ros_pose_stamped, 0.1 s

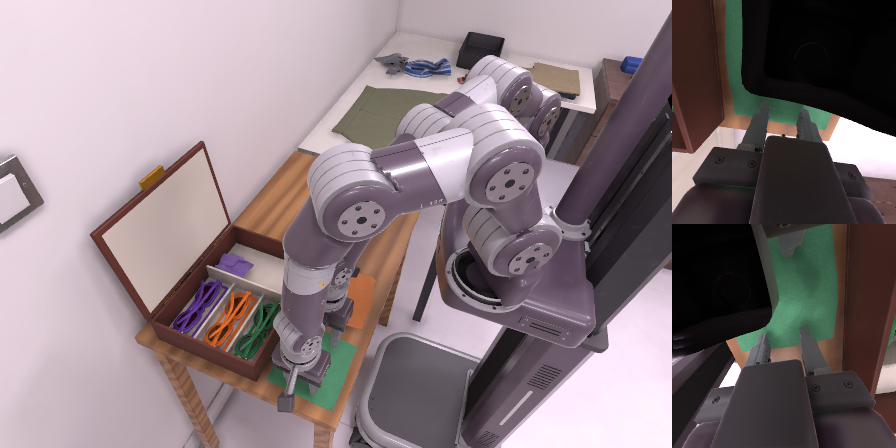R 315 238 25, 1 7 -100, 100 -3 1, 43. L 313 346 25, 0 -7 -100, -100 2 -1, 41. Base. Camera 160 666 813, 23 -67 -70, -93 -37 5
right_pose: {position: {x: 0.3148, y: 0.2384, z: 0.0250}, orientation: {x: -0.717, y: -0.696, z: -0.029, w: 0.023}}
right_gripper: {position: 0.0430}
left_pose: {position: {x: 0.3130, y: 0.3463, z: 0.0252}, orientation: {x: 0.698, y: -0.715, z: 0.026, w: 0.022}}
left_gripper: {position: 0.0412}
base: {forward: 0.0000, left: 0.0000, turn_left: 0.000}

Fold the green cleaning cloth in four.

right_pose: {position: {x: 0.3147, y: 0.2396, z: 0.0190}, orientation: {x: -0.717, y: -0.696, z: -0.030, w: 0.023}}
left_pose: {position: {x: 0.3134, y: 0.3460, z: 0.0196}, orientation: {x: 0.700, y: -0.714, z: 0.025, w: 0.019}}
base: {forward: -0.0001, left: 0.0000, turn_left: 0.000}
